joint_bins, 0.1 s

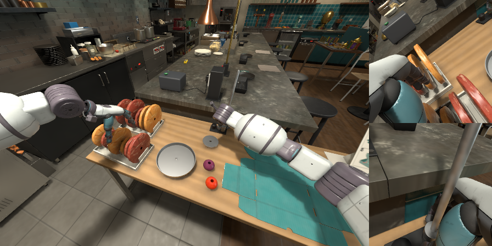R joints 83 33 -66 90 20 -90 116, 873 -182 42, 30 17 -94, 49 -87 -1, 35, tips 21 30 153, 30 85 155, 6 85 155. L joints 88 81 -66 121 69 -53 24, 641 361 182, 1 0 -100, -94 35 -1, 119, tips 21 14 152, 30 -130 153, 6 -130 155. Torso joints 433. Base. Head 6 41. Camera 222 9 624, 75 8 -66, 10 -99 0

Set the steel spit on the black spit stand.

128 128 128 128 128 128 128 58 128 129 128 128 127 128 128 127 128 128 128 128 128 128 128 128 255 128 128 128 128 128 128 128 128 128 128 128 128 128 128 128
